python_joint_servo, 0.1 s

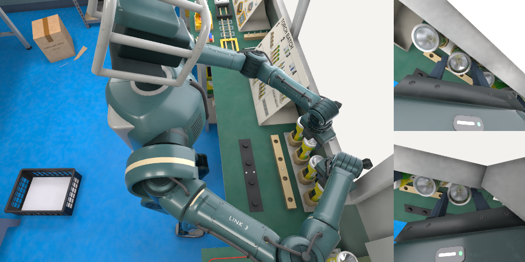R joints 91 40 -103 91 -95 66 -152, 537 -178 181, 18 9 -98, 42 -91 -1, 54. L joints 68 3 -70 70 50 -98 84, 537 -8 179, 19 9 -98, 41 -91 0, 54. Torso joints 459. Base. Camera 147 -432 1007, -3 52 -86, 100 -5 -7
right.servo_j([1.582, 0.692, -1.806, 1.586, -1.655, 1.158, -2.652])
right.gripper.move(0.054)
left.servo_j([1.184, 0.051, -1.216, 1.229, 0.881, -1.715, 1.458])
left.gripper.move(0.054)
torso.move(0.459)
base.move(0.000, 0.000, 0.000)

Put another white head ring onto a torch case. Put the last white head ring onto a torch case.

right.servo_j([1.575, 0.668, -1.814, 1.557, -1.648, 1.181, -2.642])
right.gripper.move(0.048)
left.servo_j([1.179, 0.045, -1.204, 1.193, 0.908, -1.707, 1.416])
left.gripper.move(0.048)
